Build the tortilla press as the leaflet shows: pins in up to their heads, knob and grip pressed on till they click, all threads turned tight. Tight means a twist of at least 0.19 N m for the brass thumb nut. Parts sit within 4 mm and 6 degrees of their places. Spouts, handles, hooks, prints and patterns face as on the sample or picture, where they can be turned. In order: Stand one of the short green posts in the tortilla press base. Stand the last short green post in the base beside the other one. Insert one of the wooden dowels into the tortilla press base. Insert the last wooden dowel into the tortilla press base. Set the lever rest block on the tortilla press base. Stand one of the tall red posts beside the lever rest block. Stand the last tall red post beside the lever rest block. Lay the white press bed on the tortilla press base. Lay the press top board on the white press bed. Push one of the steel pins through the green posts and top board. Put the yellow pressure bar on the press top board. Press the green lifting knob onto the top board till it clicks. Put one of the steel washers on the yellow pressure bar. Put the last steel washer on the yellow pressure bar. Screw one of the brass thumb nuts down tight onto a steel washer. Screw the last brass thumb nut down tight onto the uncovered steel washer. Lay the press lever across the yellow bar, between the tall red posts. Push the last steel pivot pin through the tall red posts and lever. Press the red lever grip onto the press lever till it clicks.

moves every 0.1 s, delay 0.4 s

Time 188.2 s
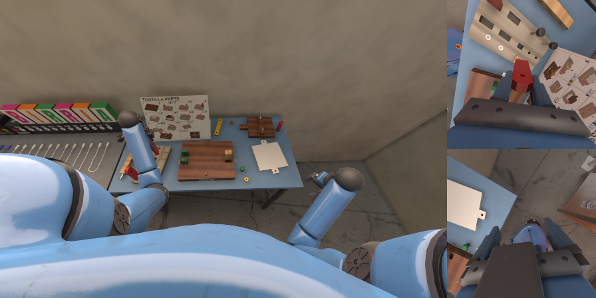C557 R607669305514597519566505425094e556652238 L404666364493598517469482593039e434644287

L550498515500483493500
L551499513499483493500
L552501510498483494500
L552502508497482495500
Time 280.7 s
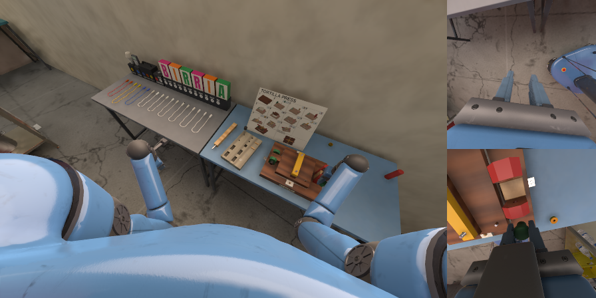C557 R625686316501600500585499447030e573647258 L418670334492597523569522431034e446652256

hold
hold
hold
hold
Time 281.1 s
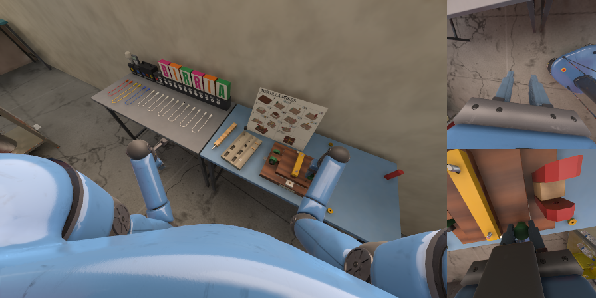C557 R615690326500600500586500449030e571647261 L418670334492597523569522431034e446652255

R499501498
R499501496
R499501495
R498502494
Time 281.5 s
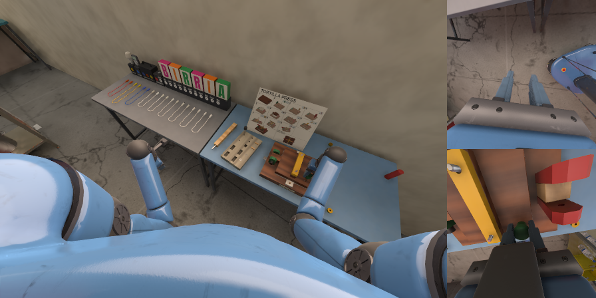C557 R614691327500600500586500450030e571647261 L418670334492597523569522431034e446652256

R497502494
R498502496
hold
R500501500
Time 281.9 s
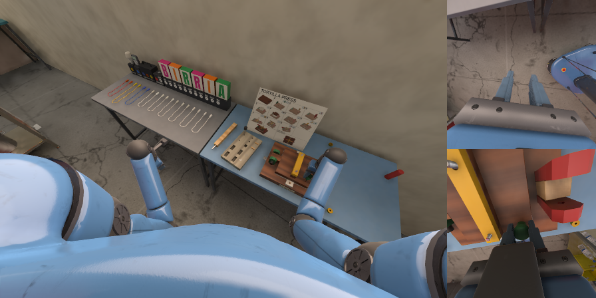C557 R614691325500600500586500449030e570647260 L418670334492597523569522431034e446652256

R500501500
R500502500
R500504500
R500505500
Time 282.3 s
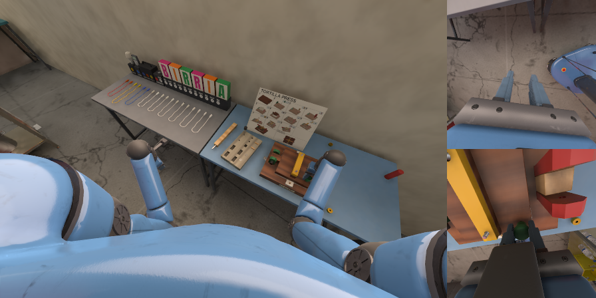C557 R613692324500600500586500450030e569648258 L418670334492597523569522431034e446652256

R500506500
R500506500
R500505500
R500505500
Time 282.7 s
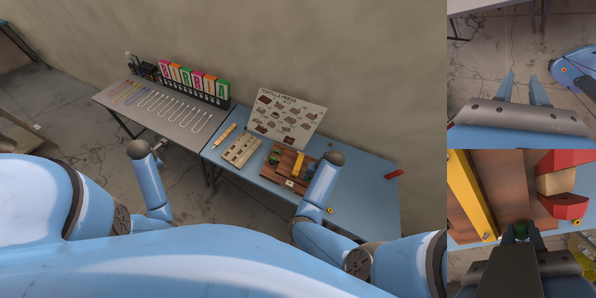C557 R613693324500600500586500450030e569648258 L418670334492597523569522431034e446652256

R500505500
R500508499
R500510499
R500512499
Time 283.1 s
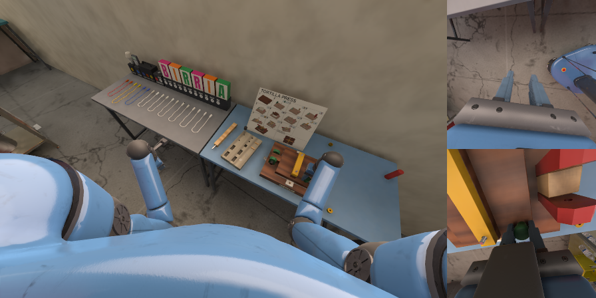C557 R613696324500600500586500450030e569648258 L418670334492597523569522431034e446652256

R501513500
hold
hold
hold
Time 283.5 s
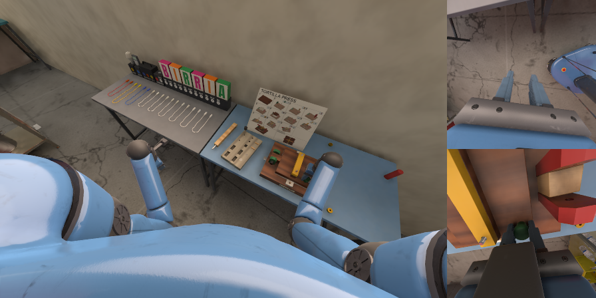C557 R614696325501600501586500449030e569648258 L418670335493597523569522431034e447652256

R500505499
R500500499499500501513
R500499499
R500499500500500500500
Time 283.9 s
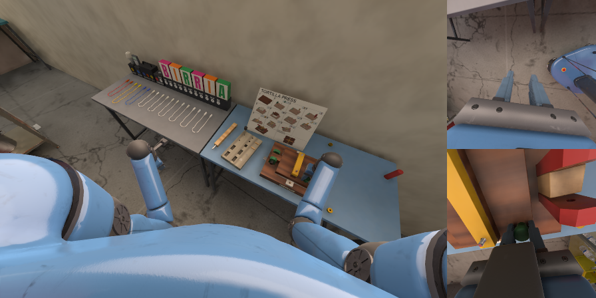C557 R614697325501600501586500449030e570648259 L418670335493597523569522431034e447652256

hold
hold
R500499499
R501497500
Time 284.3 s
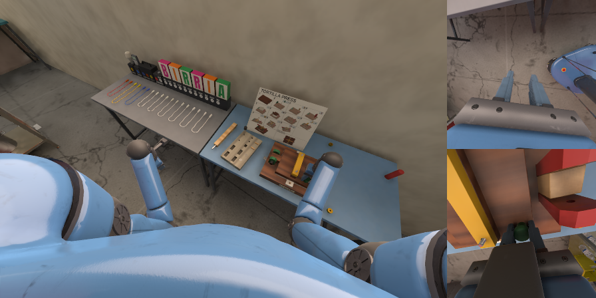C557 R613697323500600500586500449035e568648257 L418670334492597523569522431034e446652255

R501482500
R498467502500500500481
R486465508502498499500
R473471515503495498500
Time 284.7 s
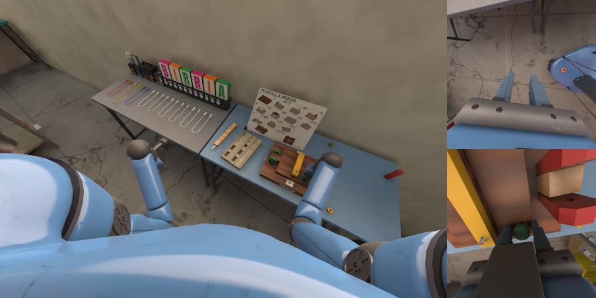C557 R613697324500600500586500449043e569648258 L418670334492597523569522431034e447652256

R461483519502494499500
R454494522501495500500
R452503522499495501500
R452508521498494501500
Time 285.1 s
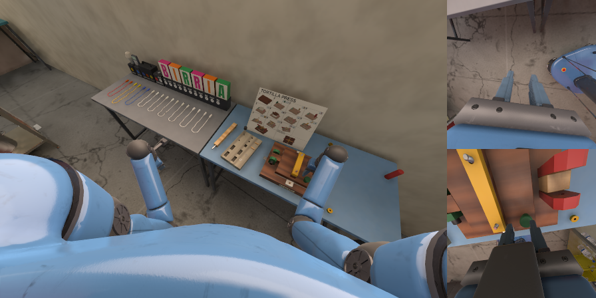C557 R609684326501600502587500452028e568648259 L418670334492597523569522431034e446652256

R452511520498494501500
R451512519498494501500
R452512519499494501500
R452513520500494501500
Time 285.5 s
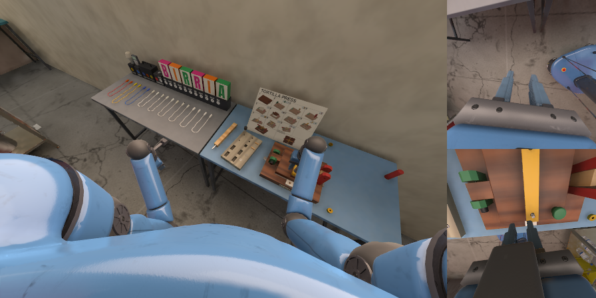C557 R589682336501600502591500459024e564648262 L418670334492597523569522431034e447652256

R452514520500494501500
R452514520500494501500
R453513521501494501500
R453513521501494500500
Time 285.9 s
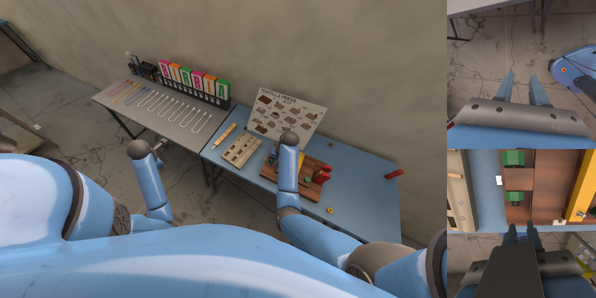C557 R567687344501600500595499468024e558647266 L418670334492597523569522431034e446652256

R454514521500494500500
R456515521500494501500
R466518517501495501500
R478520512501496501500
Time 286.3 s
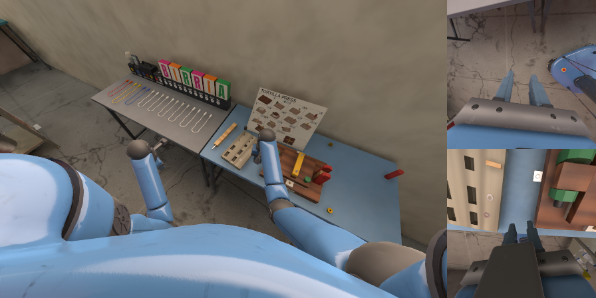C557 R545694353500600500597500477024e552644273 L418670334492597523569522431034e446652256

R489513506
hold
hold
hold
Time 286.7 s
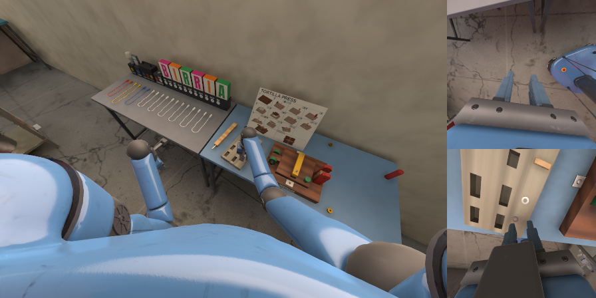C557 R528701361500600500599500485024e545639282 L418670334492597523569522431034e447652255

hold
hold
R499508501
R499515501500501499500
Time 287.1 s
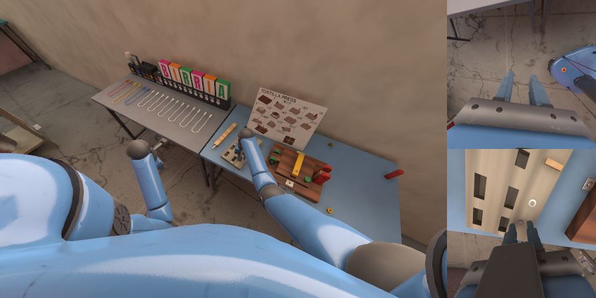C557 R526703363500600500599500486024e543637285 L418670334492597523569522431034e446652256

R499514501
R499509501
R500504500
hold
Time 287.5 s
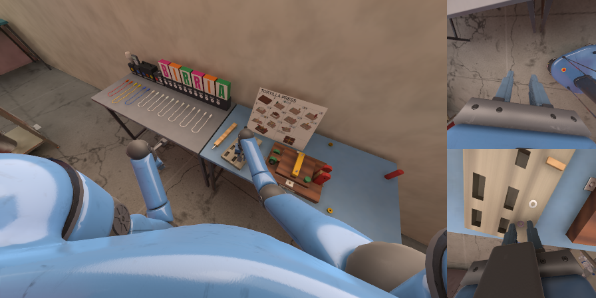C557 R526706363500600500599500486024e544637285 L418670334492597523569522431034e446652256

hold
R500502500500500500476
hold
hold
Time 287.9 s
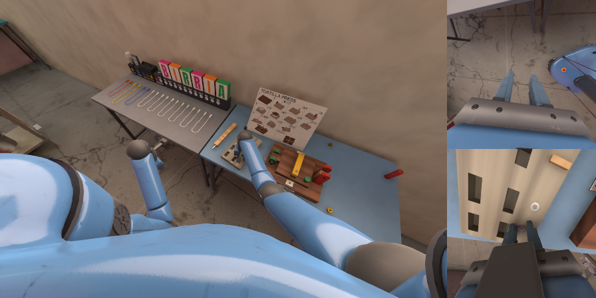C557 R526709363500600500599500485024e543636286 L418670334492597523569522431034e446652256

hold
hold
hold
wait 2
R501497499
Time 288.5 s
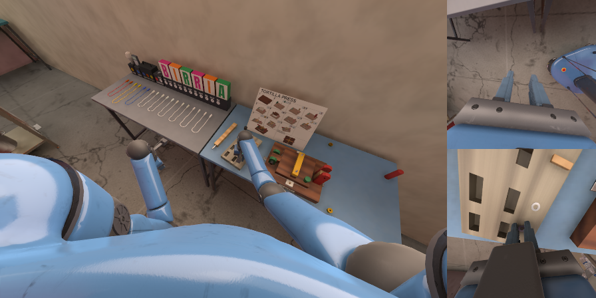C557 R526709363500600500599500485014e543636286 L418670334492597523569522431034e447652256

R503491499
R512479500
R524469500500499500500
R535469500499498500500
R543475499499497500500
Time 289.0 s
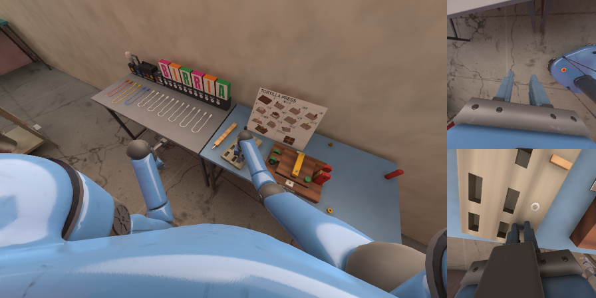C557 R526708363500600500599500485014e543636286 L418670334492597523569522431034e446652256

R548479500
R549482500500498500500
R549484500500498499500
R549485500500498499500
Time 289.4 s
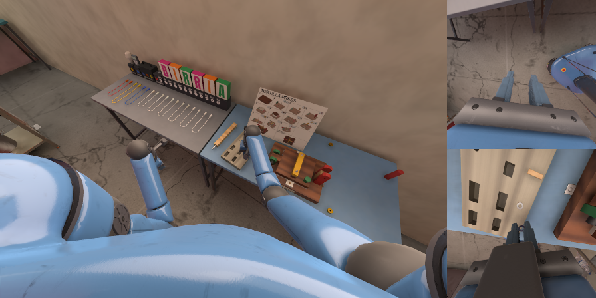C557 R536697363500600500599500487014e547638284 L418670334492597523569522431034e447652256

R549486500499498500500
R549487500499498500500
R550488500500497499500
R550489500
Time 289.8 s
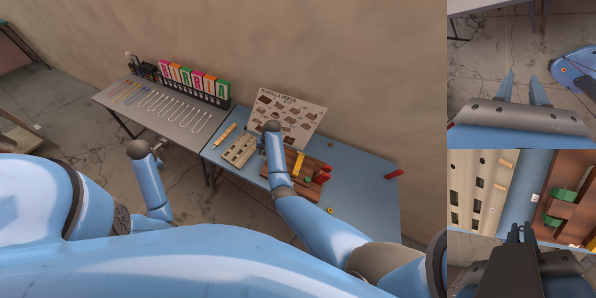C557 R557689363500600500600500490014e555639283 L418670334492597523569522431034e446652256

R550490500500498500500
R550492499500498500500
R551495500500498499500
R549500500500498499500
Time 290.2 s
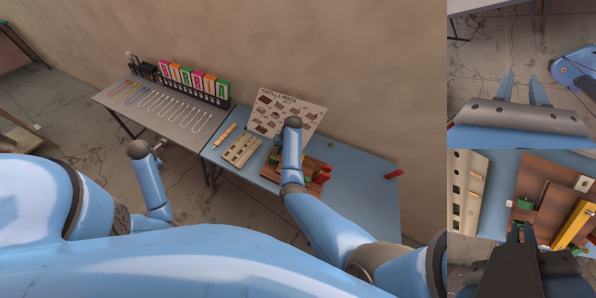C557 R580683363500600500600500494014e564637286 L418670334492597523569522431034e446652256

R538509500500498500500
R525515500
R511511500
R502503500
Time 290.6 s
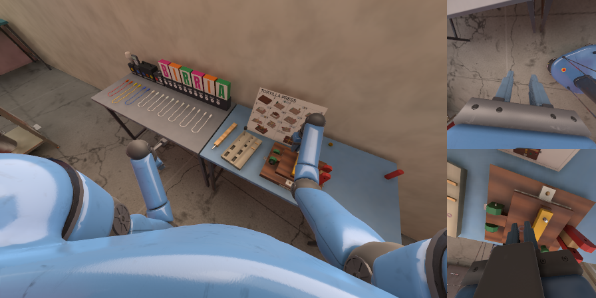C557 R603680363500600500600500497014e574632289 L418670334492597523569522431034e446652256

hold
hold
R500500499
R500501497500499500500
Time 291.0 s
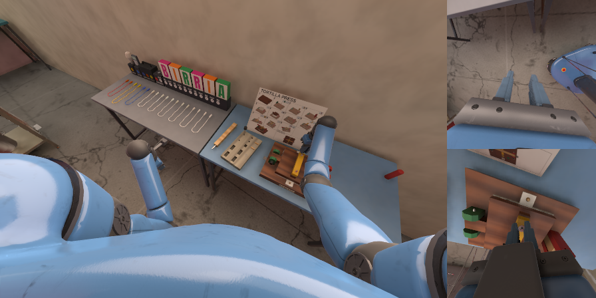C557 R614684363500600499600500499014e580628291 L418670334492597523569522431034e446652255

R499502496
R499502495
R499501494
R499501495501500500500
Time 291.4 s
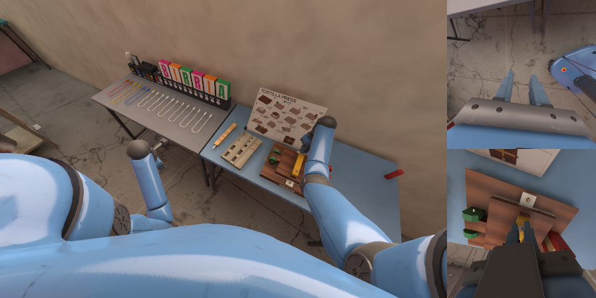C557 R615684363500600500600500499014e580629291 L418670334492597523569522431034e447652256

hold
R500501500
R500502500
R500502500
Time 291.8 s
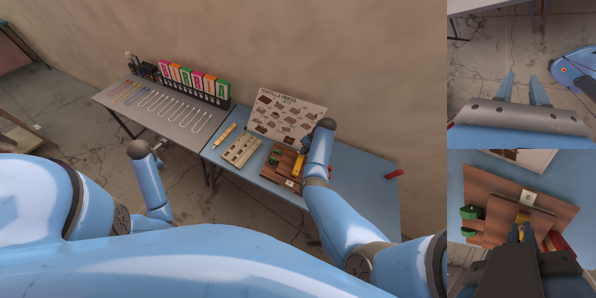C557 R614685361500600500600500500014e579630289 L418670334492597523569522431034e446652256

R500502500
R500502500
R500504500
R500505499
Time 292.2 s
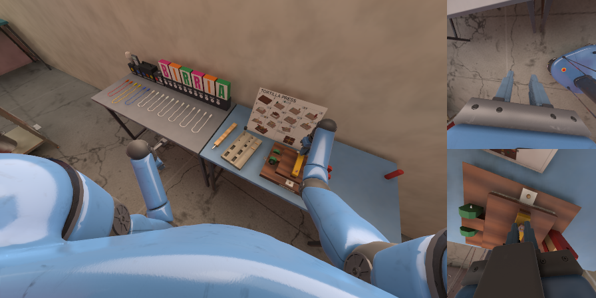C557 R614686361500600501600500500014e579631288 L418670334492597523569522431034e446652256

R500505499
R500505500
R500505500
R500505500
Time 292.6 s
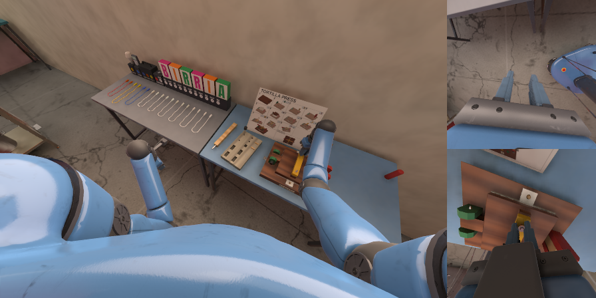C557 R614687361500600501600500500014e579631288 L418670334492597523569522431034e446652256

hold
hold
hold
R501501501
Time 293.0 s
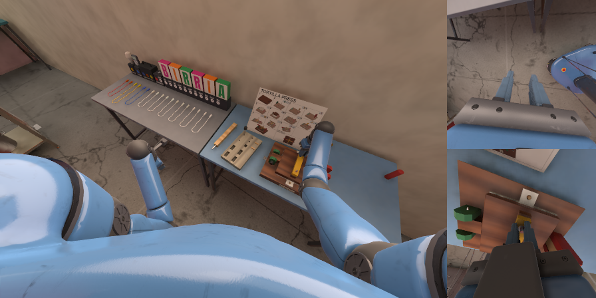C557 R614689361500600501600500500014e579631288 L418670334492597523569522431034e446652256

hold
hold
hold
hold
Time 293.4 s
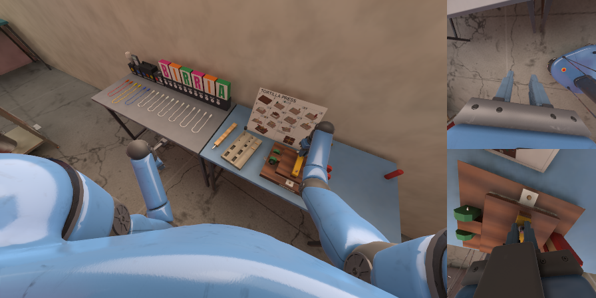C557 R614689361500600501600500500014e580631289 L418670334492597523569522431034e447652256

R500500500
hold
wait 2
R500500500500500500510
R500500500500500500508
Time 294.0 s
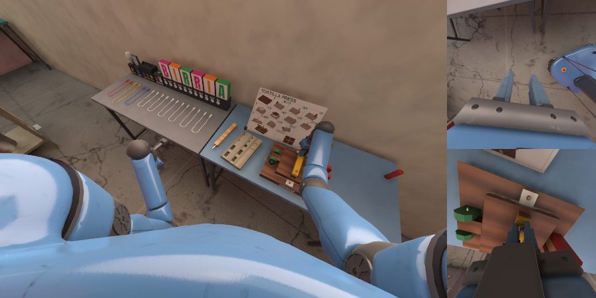C557 R614689361500600501600500500014e580631289 L418670334492597523569522431034e446652256

hold
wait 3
R500496500
R499486499
R493478500
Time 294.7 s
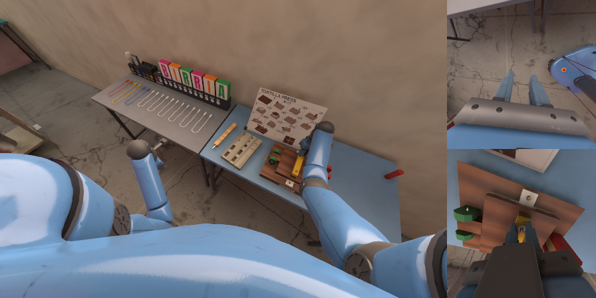C557 R614689361500600500600500500022e579631288 L418670334492597523569522431034e446652256

R479476502500501500503
R465481505500502500500
R454491507500503500500
R449501508499503500500
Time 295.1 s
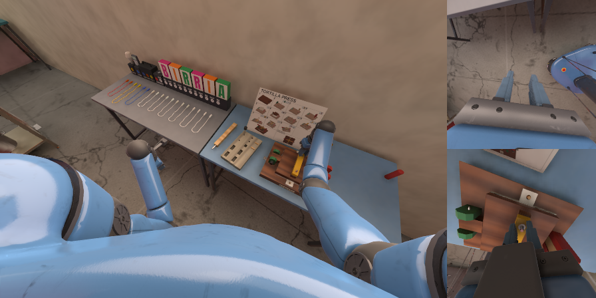C557 R614687361500600501600500500022e579631288 L418670334492597523569522431034e446652256

R448507507499503500500
R449509507500502500500
R449511507500502500500
R450512508500503501500
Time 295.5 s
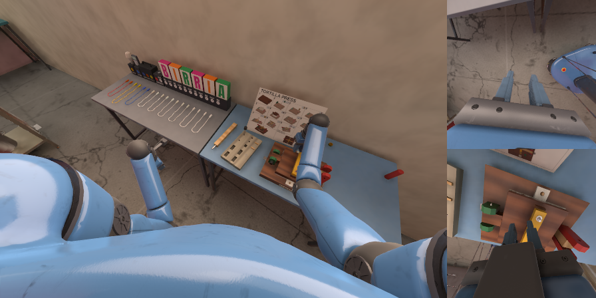C557 R600679363500600501600500497025e573633288 L418670334492597523569522431034e446652256

R450514508500503501500
R450515508500502500500
R450516507501502500500
R451518507501503501500
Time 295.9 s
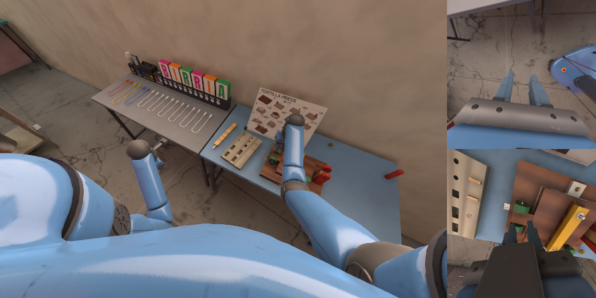C557 R577683366501600500600499493025e563635288 L418670334492597523569522431034e446652256

R453523507500503501500
R460525506
R472526504500501500500
R484523502500502500500
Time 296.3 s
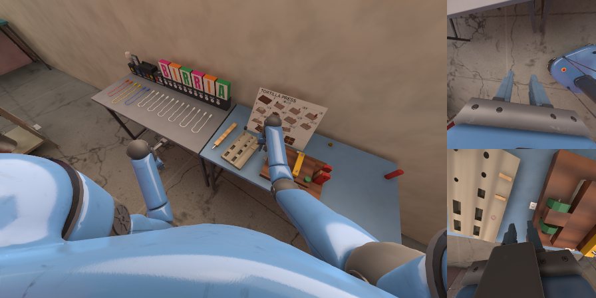C557 R554690369501600500599499489025e554635289 L418670334492597523569522431034e446652256

R493512501
R499502500501500501500
hold
hold
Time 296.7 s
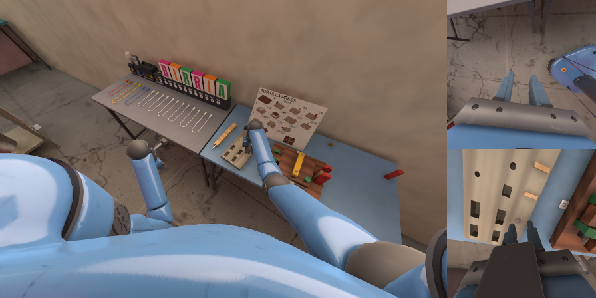C557 R537701372501600499599499486025e547631294 L418670334492597523569522431034e447652256

hold
R501508499
R501514498
R501513499
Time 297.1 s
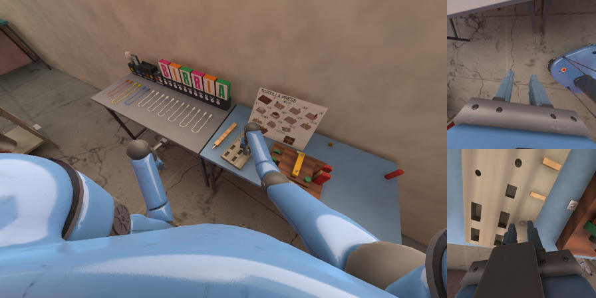C557 R535704372500600500599500485025e546631294 L418670334492597523569522431034e446652256

R501509500
hold
hold
R500503499500500500475
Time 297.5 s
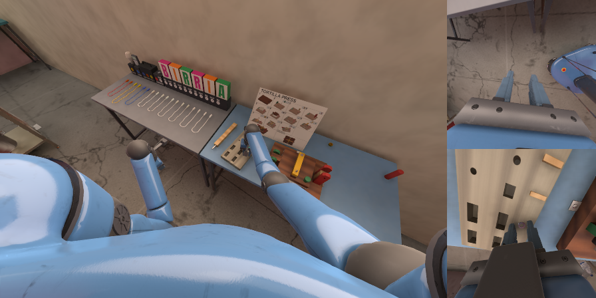C557 R536707372500600500599500485025e546630294 L418670334492597523569522431034e446652256

hold
hold
hold
hold
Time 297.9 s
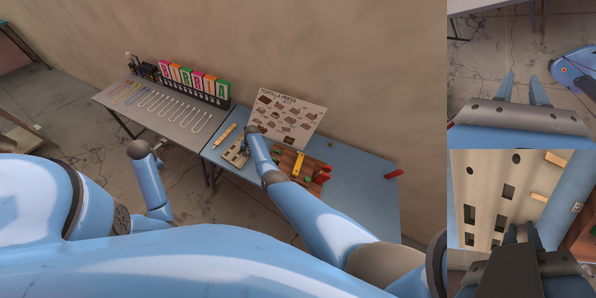C557 R536709372500600500599500485025e546630296 L418670335492597523569522431034e446652256

hold
hold
hold
hold
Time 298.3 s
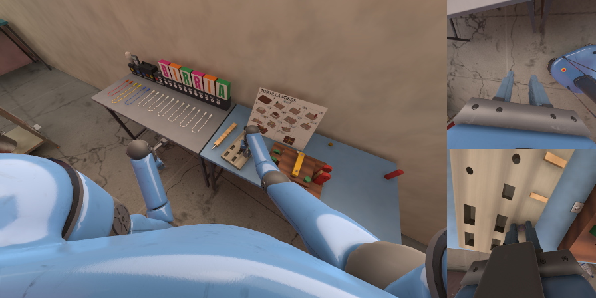C557 R536709372500600500599500485014e546630295 L418670334492597523569522431034e446652256

hold
R500498500
R501491499
R509478495500499500500
R519469490500498500500
R528468484499498500500
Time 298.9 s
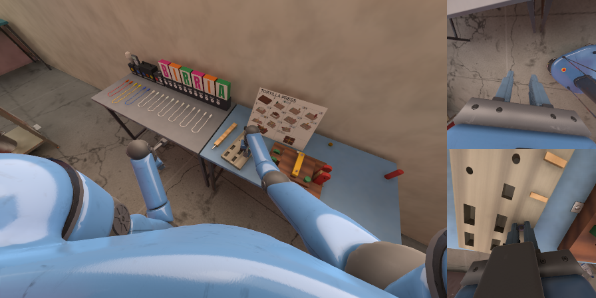C557 R536709372500600500599500485014e546630295 L418670334492597523569522431034e446652256

R535472480499497499500
R539477478500497499500
R541480478500498500500
R542482478499498500500
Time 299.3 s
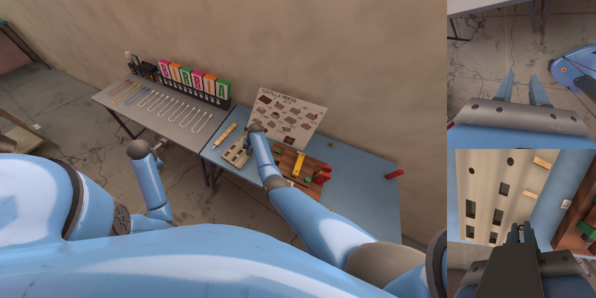C557 R540700369500600501599500486014e549634289 L418670334492597523569522431034e447652255

R541483478499497500500
R542484477499497500500
R543486476499498499500
R543488477501498499500
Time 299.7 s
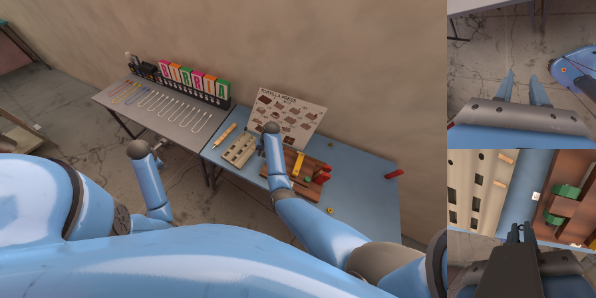C557 R556690361500600501600500490014e555640281 L418670334492597523569522431034e446652256

R543490477502497499500
R543493477502497499500
R541499478501498499500
R531508483499498499500
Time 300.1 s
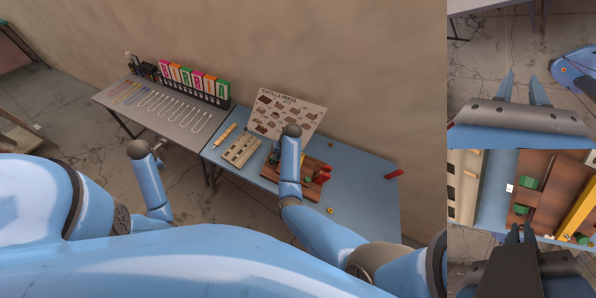C557 R575682350500600500600500494014e561643274 L418670334492597523569522431034e446652256

R519515489497498500500
R509512494497499501500
hold
hold
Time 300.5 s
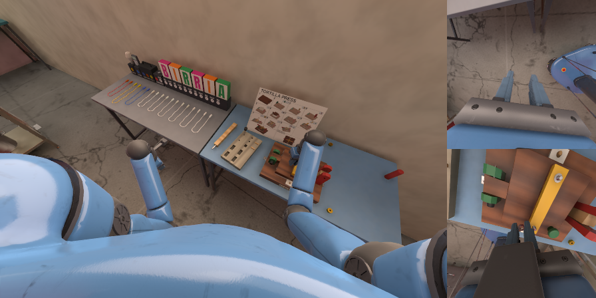C557 R594680340501600503600500498014e566646268 L418670334492597523569522431034e446652256

hold
hold
R500500498
R500501496
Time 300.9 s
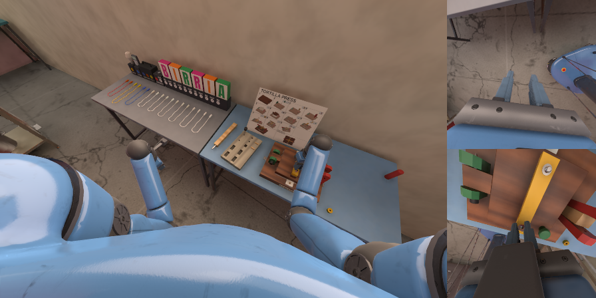C557 R599684337500600500600500500014e568646266 L418670334492597523569522431034e446652256

R500502495
R500502495
R500501494
R500501495
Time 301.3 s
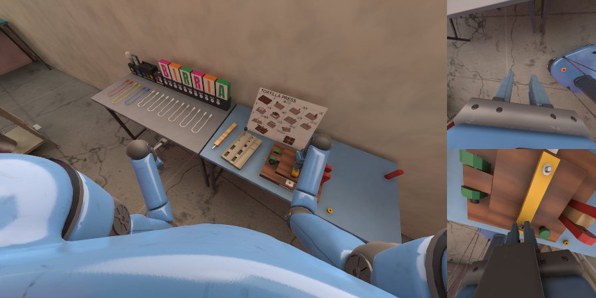C557 R599684337500600500600500500014e568646266 L418670334492597523569522431034e446652256

R500501498
R500501500
R500502501
hold
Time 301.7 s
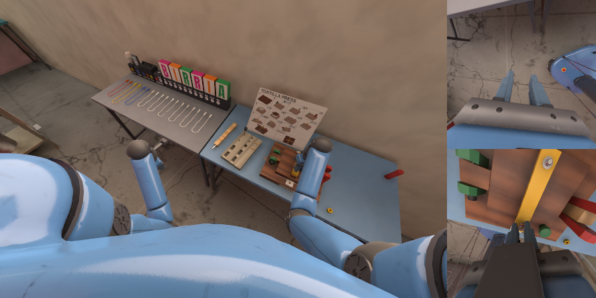C557 R599685335500600500600500500014e567647264 L418670334492597523569522431034e446652256

R500501500
R500503499
R500505499
R500507500
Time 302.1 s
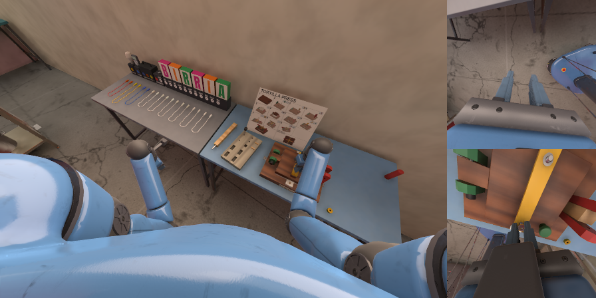C557 R599686334500600500600500500014e567647264 L418670334492597523569522431034e446652256

R500506501
R500505500
R500505500
R500504500
